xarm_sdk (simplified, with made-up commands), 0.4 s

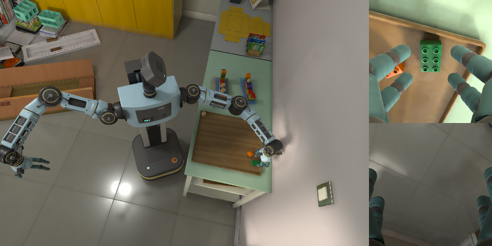R 216 -671 228, 0 0 -100, 0 100 0, 112, tips 19 -66 131, 19 66 131, -19 66 131, -19 -66 131. L 491 575 68, 0 0 -100, 96 -26 0, 42, tips 19 29 131, 19 -29 131, -19 -30 131, -19 30 131. Base. Camera 747 -87 1358, -44 19 -88, 31 95 5
right.set_servo_cartesian([215.7, -670.6, 228.5, 179.9, -0.1, -180.0])
right.set_gripper_position(850)
right.move_thumb(18.6, -65.9, 131.2)
right.move_index(18.6, 65.7, 131.2)
right.move_middle(-18.6, 65.7, 131.2)
right.move_ring(-18.6, -65.7, 131.2)
left.set_servo_cartesian([490.6, 575.0, 68.4, 179.8, -0.1, 74.7])
left.set_gripper_position(321)
left.move_thumb(18.6, 29.2, 130.8)
left.move_index(18.6, -29.2, 131.4)
left.move_middle(-18.6, -29.6, 131.2)
left.move_ring(-18.6, 29.5, 131.4)
base.move(0.0, 0.0, 0.0)

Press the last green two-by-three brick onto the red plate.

right.set_servo_cartesian([215.7, -670.6, 228.5, 179.9, -0.2, -180.0])
left.set_servo_cartesian([488.2, 563.4, 36.2, 179.9, -0.1, 74.2])
left.move_thumb(18.7, 29.1, 131.0)
left.move_index(18.6, -29.3, 131.1)
left.move_middle(-18.6, -29.5, 131.3)
left.move_ring(-18.6, 29.4, 131.4)
base.move(-0.1, 0.0, 0.0)
